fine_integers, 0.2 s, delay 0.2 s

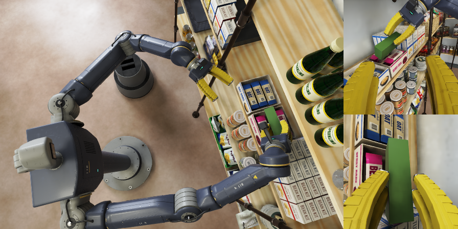R 911 -79 146, 56 52 -64, 78 -7 62, 38. L 734 119 172, 54 -84 -7, -84 -55 1, 79. Camera 454 -116 992, 6 22 -97, 97 -24 0
91140,-7940,14611,18317,20826,12892,3806,73377,11858,17170,16912,-9081,15646,7903

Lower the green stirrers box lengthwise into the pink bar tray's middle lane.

91388,-7802,14267,18321,20908,13011,2534,73409,11819,17128,16800,-9057,15772,7786
